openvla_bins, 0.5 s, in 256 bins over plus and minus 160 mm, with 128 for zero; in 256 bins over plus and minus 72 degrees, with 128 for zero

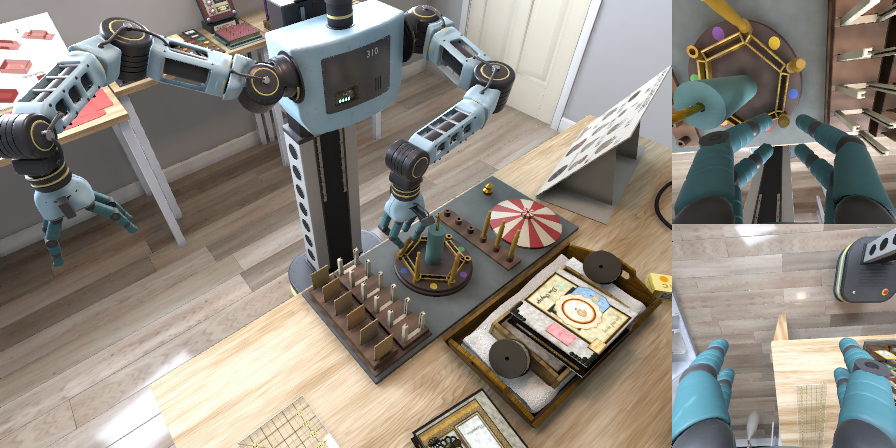R -447 24 788, 7 70 71, 84 -43 34, 112, tips 19 -66 131, 19 66 131, -19 66 131, -19 -66 131. L 159 27 1012, 7 70 71, -86 40 -30, 23, tips 19 20 131, 19 -20 131, -19 -20 131, -19 20 131. Base. Camera 870, -7 -70 -71

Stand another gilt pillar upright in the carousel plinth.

128 128 128 128 128 128 255 128 128 128 128 128 128 128 128 128 128 128 128 128 128 128 128 128 128 15 128 121 128 128 134 128 128 135 128 128 121 128 128 128 128
